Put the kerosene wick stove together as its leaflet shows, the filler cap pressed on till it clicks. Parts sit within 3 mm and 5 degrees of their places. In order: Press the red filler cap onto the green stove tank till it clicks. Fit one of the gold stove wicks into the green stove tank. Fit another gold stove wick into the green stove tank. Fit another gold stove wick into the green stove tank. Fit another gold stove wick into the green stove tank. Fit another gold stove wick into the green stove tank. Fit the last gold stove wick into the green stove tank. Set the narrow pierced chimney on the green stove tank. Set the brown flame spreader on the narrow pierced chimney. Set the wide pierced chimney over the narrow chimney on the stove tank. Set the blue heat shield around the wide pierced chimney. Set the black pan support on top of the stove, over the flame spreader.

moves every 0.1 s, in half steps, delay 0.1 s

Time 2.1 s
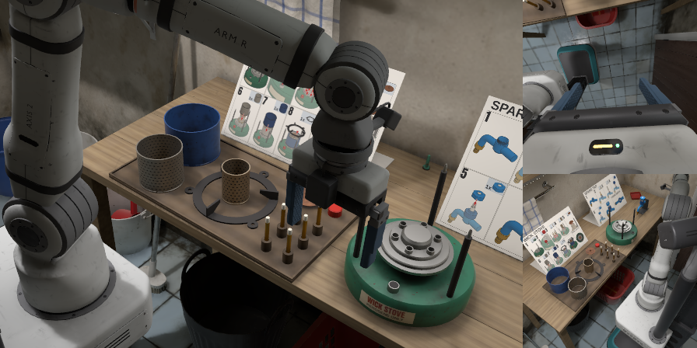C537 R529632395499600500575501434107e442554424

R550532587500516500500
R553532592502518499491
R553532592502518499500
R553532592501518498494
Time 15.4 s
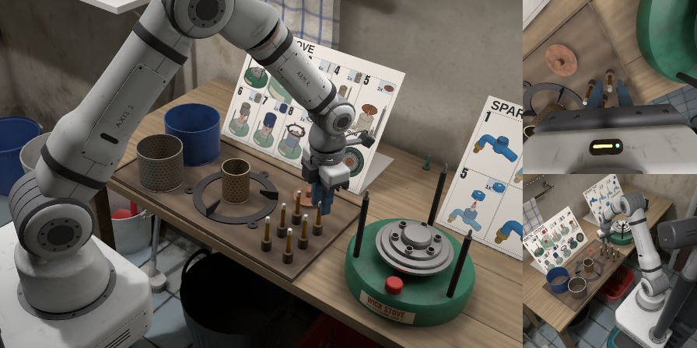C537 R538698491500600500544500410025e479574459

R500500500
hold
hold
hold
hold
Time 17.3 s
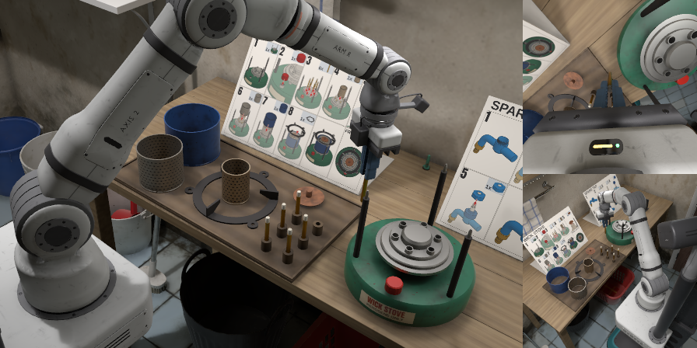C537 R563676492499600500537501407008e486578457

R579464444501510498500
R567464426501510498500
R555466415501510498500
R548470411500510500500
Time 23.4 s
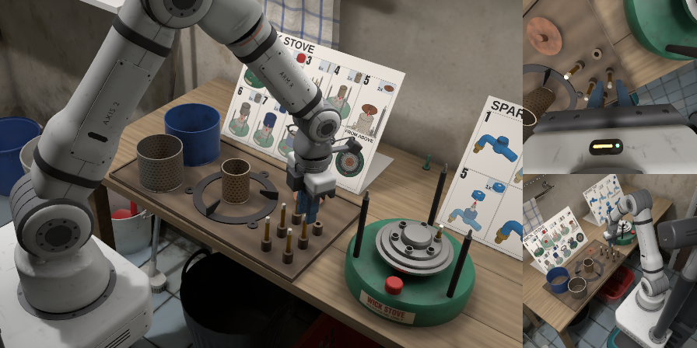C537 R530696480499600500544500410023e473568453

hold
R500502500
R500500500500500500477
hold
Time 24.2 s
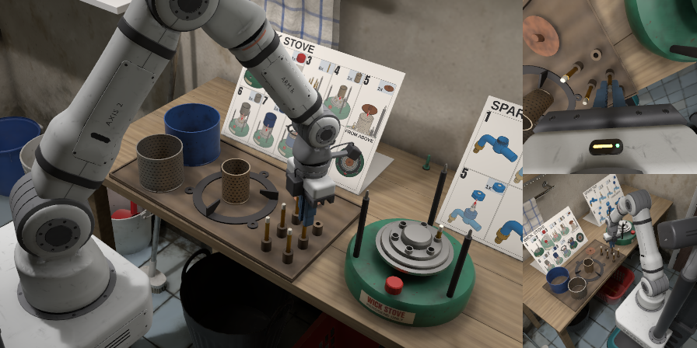C537 R530698480499600500544500410008e475569454

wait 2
R500488500
R500476500
R498460499
R502450501
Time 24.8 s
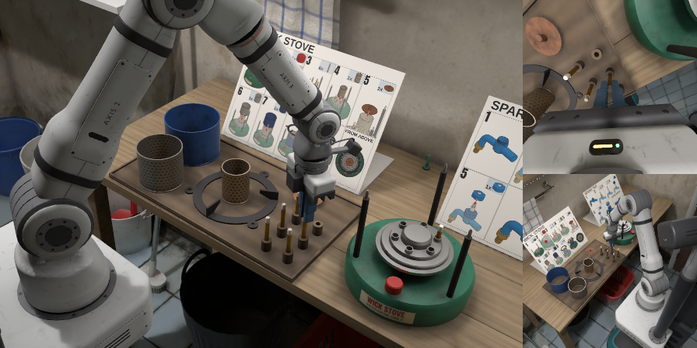C537 R530695480499600500544500410008e473568453

R522438502
R544434505500498500500
R572440508500496500500
R590450511500494500500
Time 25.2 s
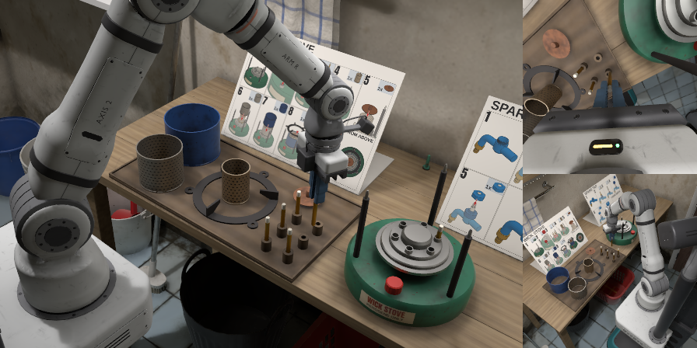C537 R536682481500600500545500411008e469565451

R599458509500494500500
R600462503500494500500
R600460491501494498500
R599460476501494498500
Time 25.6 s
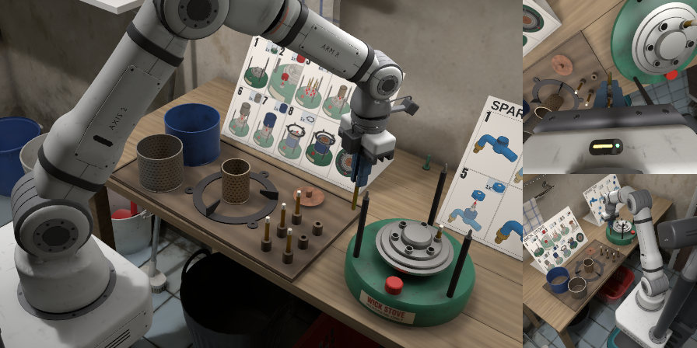C537 R557673482499600500549501413008e478571452

R594462462501494498500
R590464455500494500500
R587474452
R578490452498498499500
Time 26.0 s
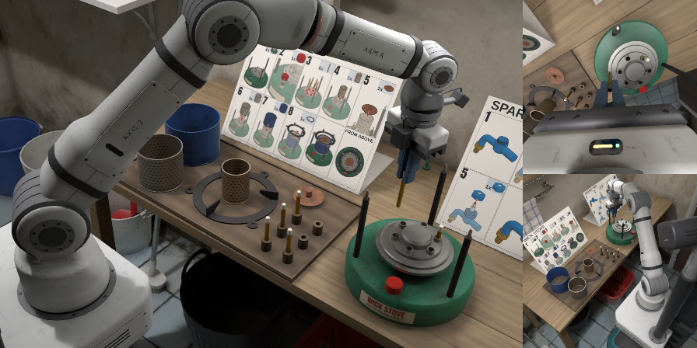C537 R577665475499600501553501415008e490579450

R552514466499498498500
R525528484
R507522498
R502508501500500500500
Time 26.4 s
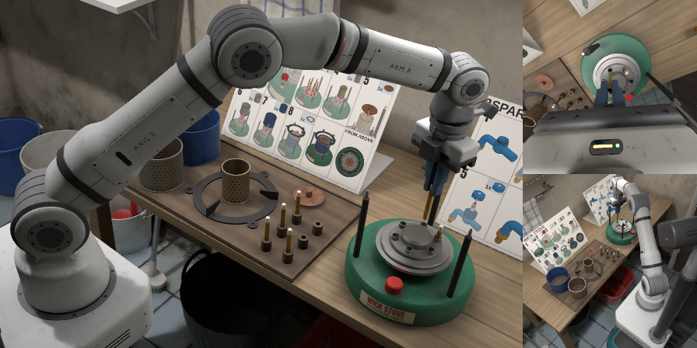C537 R586668469500600500553500415008e498587447

hold
hold
R499506502
R499514502
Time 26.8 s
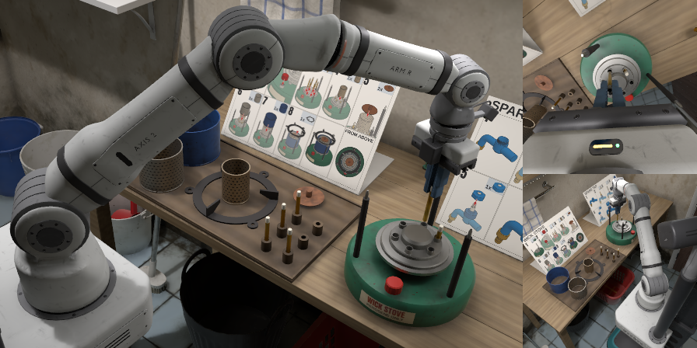C537 R586669469500600500553500415008e498588448

R499520502
R500522500
R500532500
R500546500
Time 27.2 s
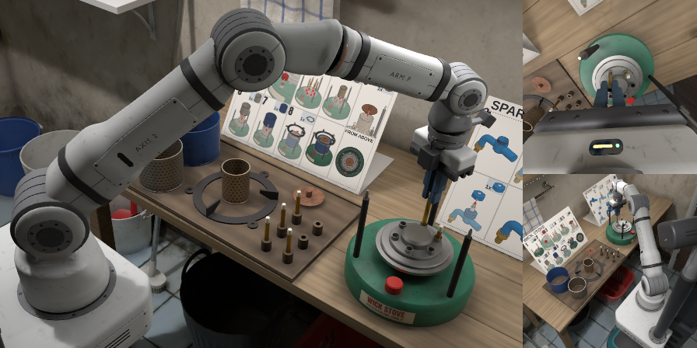C537 R586673469500600500553500415008e499589448

R500554500
R500554500
R500540500
R500524500
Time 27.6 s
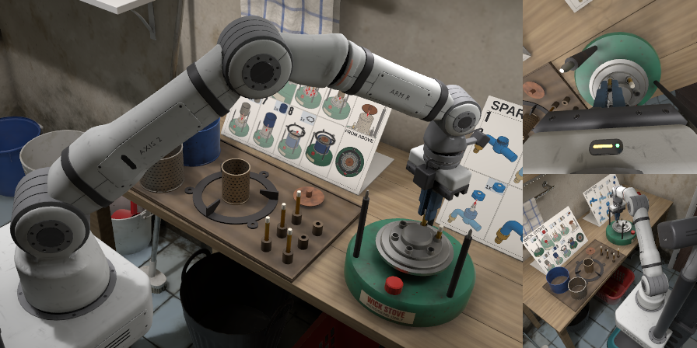C537 R586684469499600500553500415008e502592448

hold
hold
R500504500500500500512
hold
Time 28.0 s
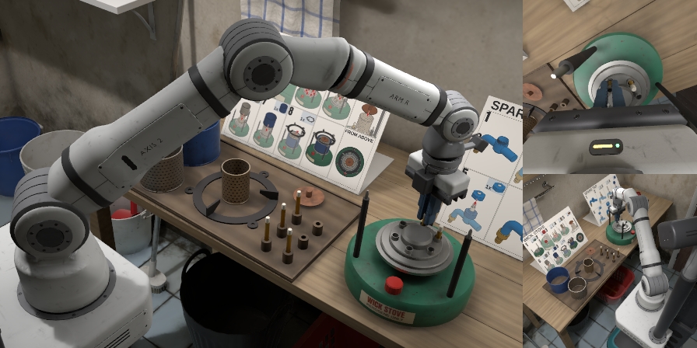C537 R586686469500600500553500415008e502593449

R500502500
hold
hold
hold
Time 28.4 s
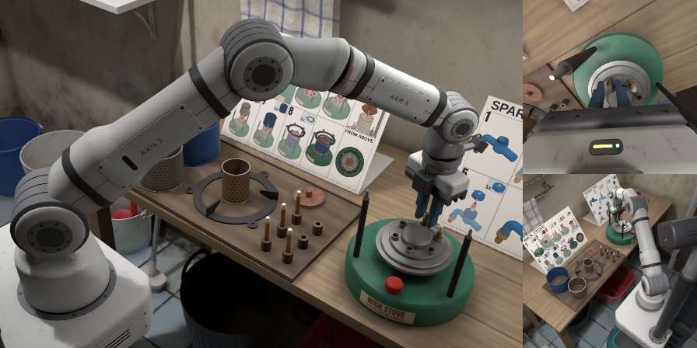C537 R586686469500600500553500415020e502593449

hold
R498478499
R496456501
R476446514
R453452529
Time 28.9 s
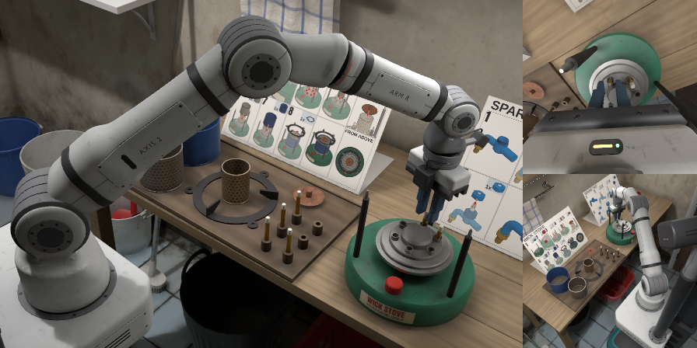C537 R586682469500600500553500415020e501591448

R429472544
R417494551
R410508553
R407510548500500500503
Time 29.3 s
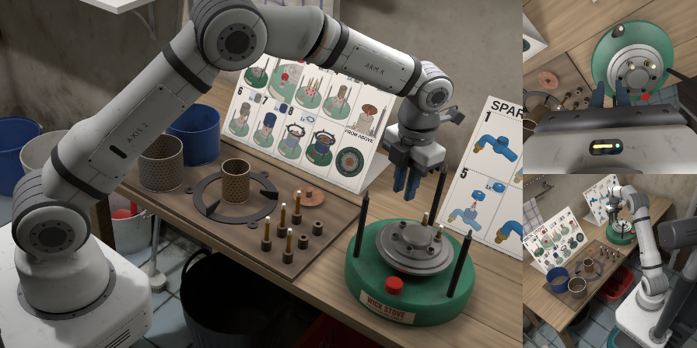C537 R573676477500600500553500415020e491581451

R401512532
R398512513
R398512488
R400512470
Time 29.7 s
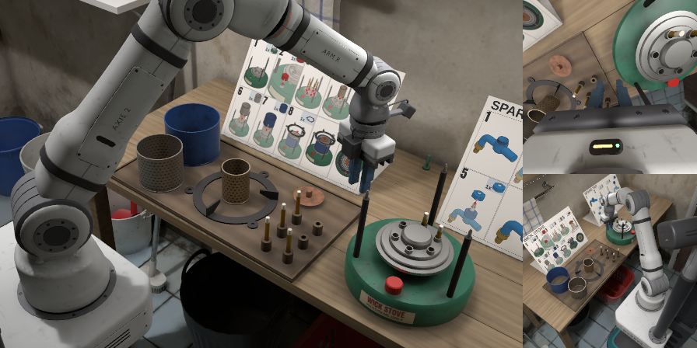C537 R552678484501600500553499415023e478571453

R406512455
R410512448
R416522449
R427532456
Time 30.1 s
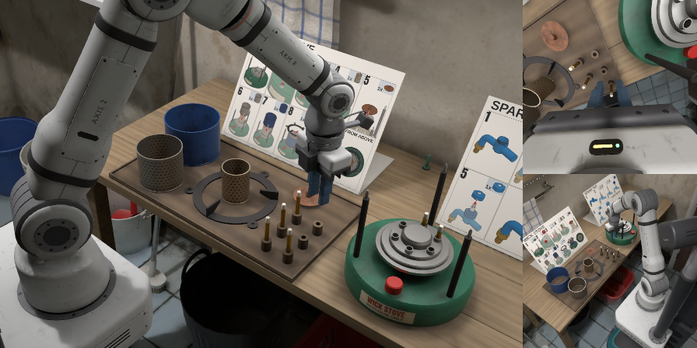C537 R532681476501600500554500416023e465563447

R454540471
R479538486
R495524497
R498508499
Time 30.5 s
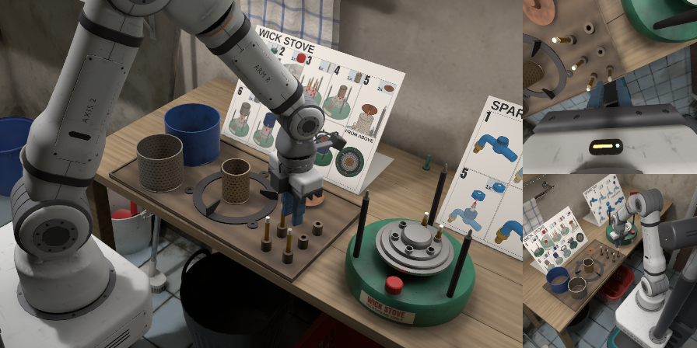C537 R522688469500600500554500416023e462561445

hold
hold
R502514499
R501528498
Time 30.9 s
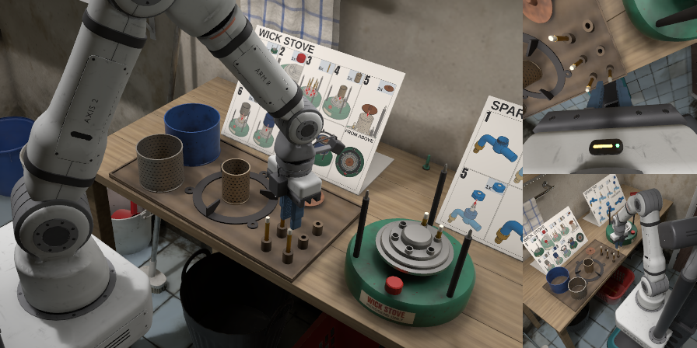C537 R521689469500600500554500416023e463561446

R500536500
R500534500
R500524500
R500516500
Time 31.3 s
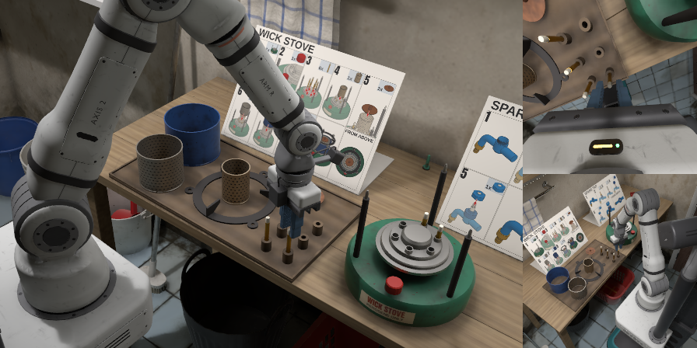C537 R521696469500600500554500416023e468564447

hold
R498502499
hold
R500500500502500501477
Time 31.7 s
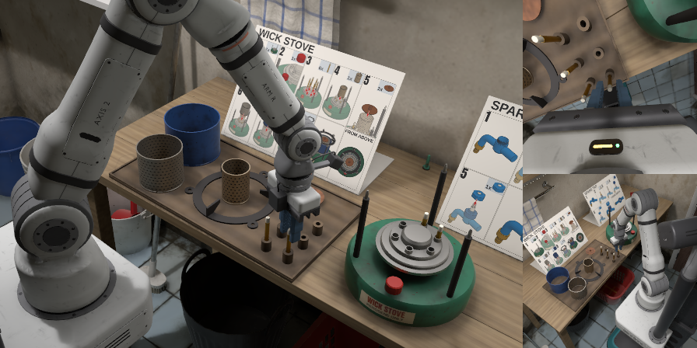C537 R521698469500600500554500416023e469565448

hold
R500500500500500500500
hold
R500500500
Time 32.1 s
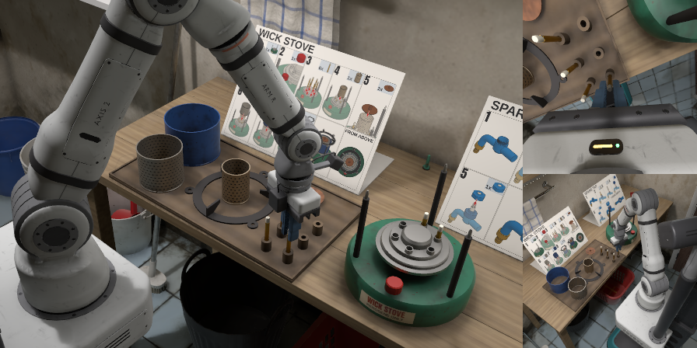C537 R521698469500600501554501416009e469565448

hold
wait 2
R500490500
R500476500
R500460500
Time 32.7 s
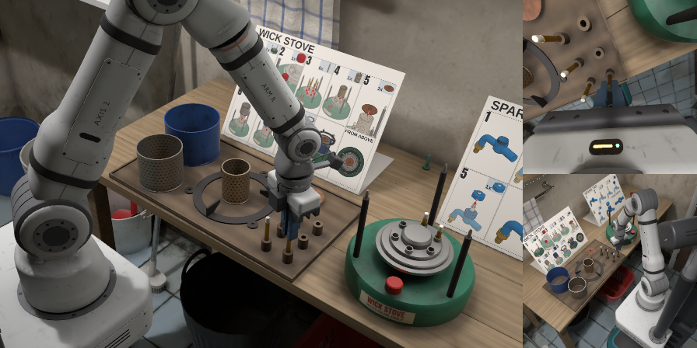C537 R521698469500600500554500416008e469564448

R500448500
R508432502500498500500
R519422505500494500500
R543422511500486500500
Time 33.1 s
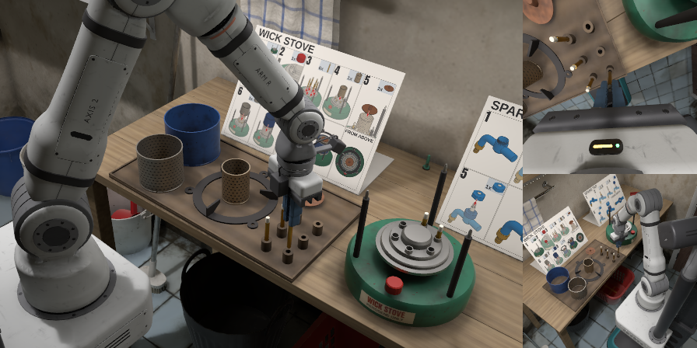C537 R522687469500600500554500416008e462561445

R566430517500480500500
R583448523499476502500
R593462524500474500500
R600474522500474500500
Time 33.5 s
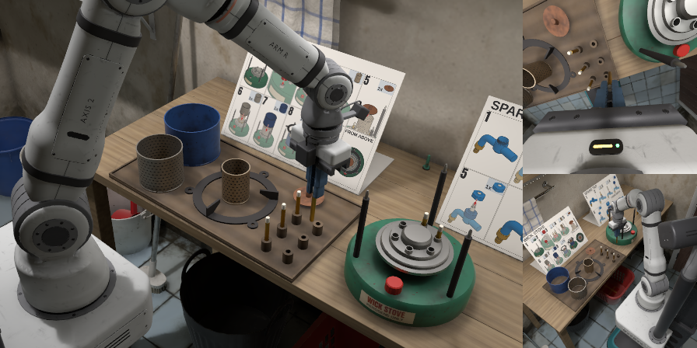C537 R534672473500600501564501424008e463561445

R602480514500474500500
R599482499501474498500
R598482480499474498500
R590482457499474498500
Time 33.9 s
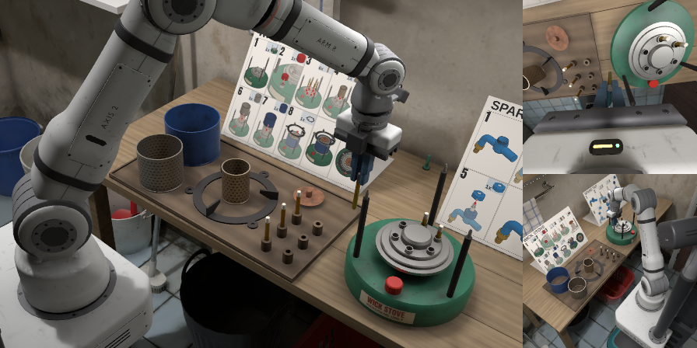C537 R555668476499600501578501437008e476569448

R583484441501474498500
R578482431501476498500
R572484428500476500500
R568498429498480499500
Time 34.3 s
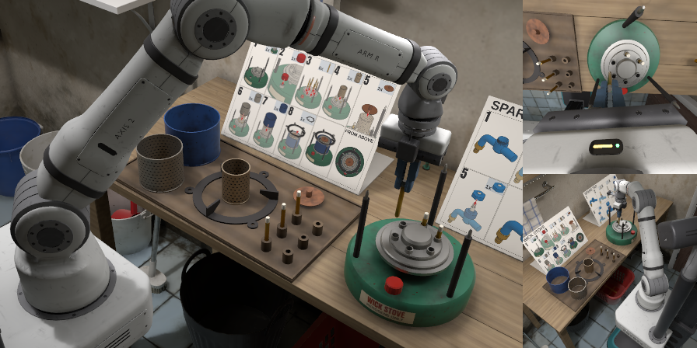C537 R574664465500600501588501453008e487576444

R560512437498486499500
R540526459
R517532482501498498500
R505522495
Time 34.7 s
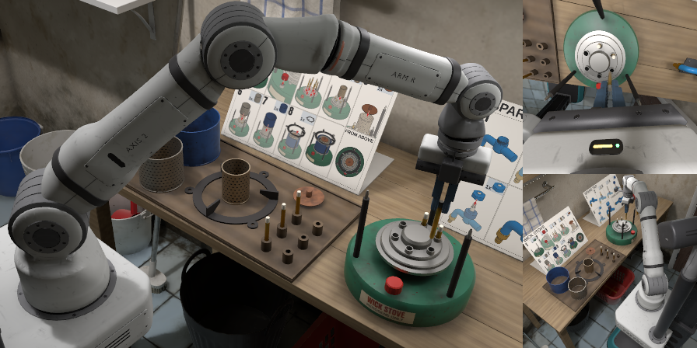C537 R586666452499600500593501463008e497584440

hold
hold
hold
R496508501
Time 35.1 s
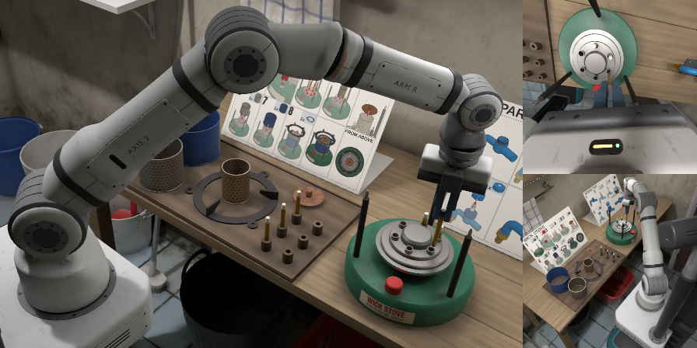C537 R586669452500600500593500463008e497585439

R496514501
R496518501
R499520502
R500532500
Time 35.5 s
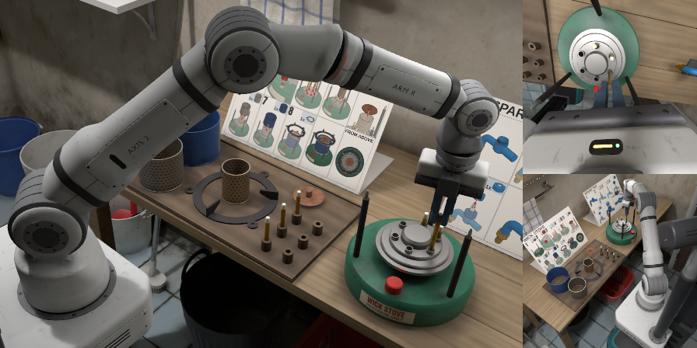C537 R586672452500600500593500463008e497585439

R500546500
R500554500
R500554500
R500542500
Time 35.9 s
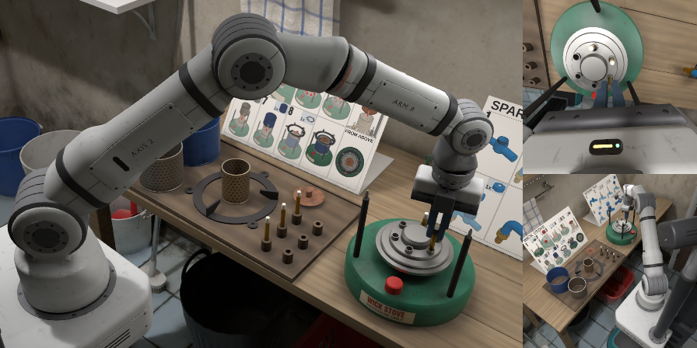C537 R586681452500600500593500463008e500587440

R500524500
R500508500
hold
hold
R500500500
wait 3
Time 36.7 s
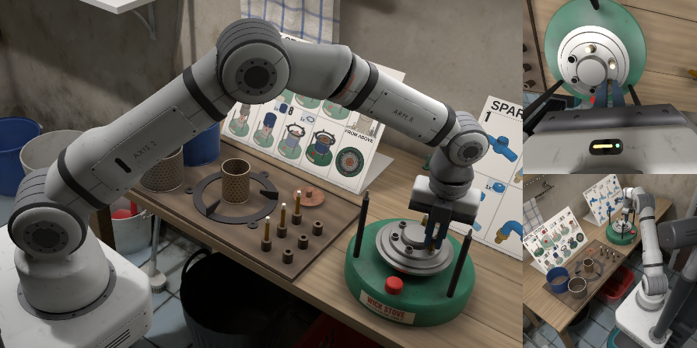C537 R586686452500600500593500463008e501589440

R500502500500500500512
hold
R500504500
hold
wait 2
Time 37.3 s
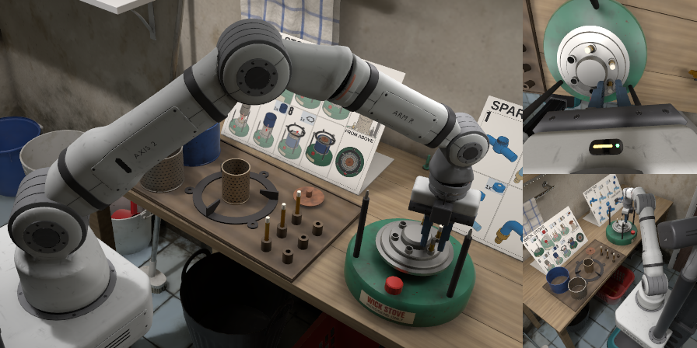C537 R586686452500600500593500463020e501589440

hold
hold
R498478499
R495456503
